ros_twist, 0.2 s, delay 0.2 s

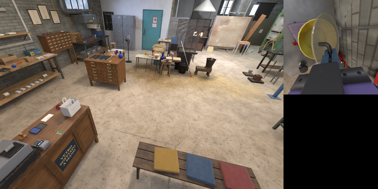R 621 -12 1250, 53 -16 -83, 79 -25 56, 12. Base. Camera -489 864 2071, -81 6 -58, 5 100 3

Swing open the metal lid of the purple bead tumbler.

twist: {linear: {x: 0.136, y: -0.045, z: 0.096}, angular: {x: 0.09, y: 0.31, z: -0.01}}
gripper: {position: 0.009}
cmd_vel: {linear: {x: 0.000, y: 0.000}, angular: {z: 0.00}}
